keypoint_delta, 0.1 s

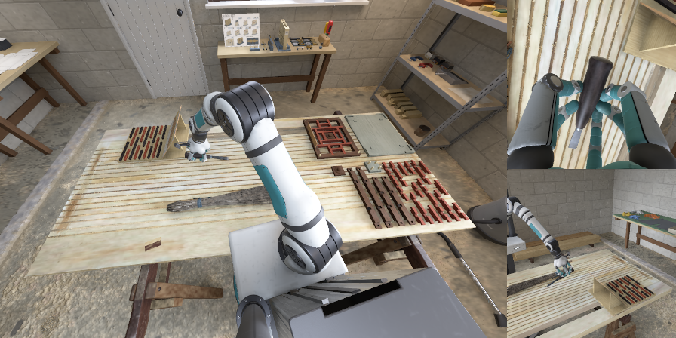R -296 715 571, -30 95 12, 51 5 86, 28, tips 0 -31 145, 22 2 142, 9 11 137, -2 20 141, -27 -9 144. Base. Head -15 56. Camera 1611, 0 83 56, 100 0 0

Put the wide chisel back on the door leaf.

R452527493540511499525508474t502526486i479479491m487486485r485475492l524528479 B500500500 E501500
